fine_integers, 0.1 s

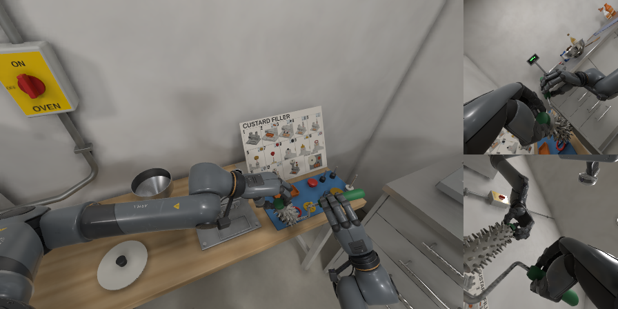R 511 -170 227, 93 35 15, -30 43 86, 19, tips 17 25 123, 25 60 124, 6 60 125, -14 62 121. L 477 -34 231, 26 -42 -87, -33 81 -49, 21, tips 16 -29 123, 25 -66 124, 6 -66 124, -13 -42 57. Base. Camera 134 19 670, 75 16 -64, 21 -98 0
51051,-16962,22689,5119,14412,11452,1895,1680,2464,12348,2469,6005,12437,560,6012,12470,-1388,6151,12073,47654,-3434,23057,-5812,28244,-7103,2084,1617,-2855,12289,2525,-6603,12433,560,-6575,12378,-1348,-4204,5687,0,0,0

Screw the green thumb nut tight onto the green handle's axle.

50987,-16977,22772,5160,14381,11490,444,2281,5868,11051,2372,4343,11842,560,4985,11995,-1483,5789,11955,47624,-3255,23016,-2120,28350,-6725,611,2093,-5860,11085,2432,-4880,11855,560,-5131,11790,-1333,-4197,5687,-2,1,4
